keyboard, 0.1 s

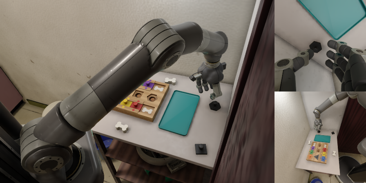R 244 804 722, 6 100 3, -30 -1 95, 33, tips 0 -29 176, 30 27 178, 0 27 178, -30 27 178. Base. Camera 914, -9 72 68, 99 12 0

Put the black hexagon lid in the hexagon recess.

> d12 f13 s3 e1 x1
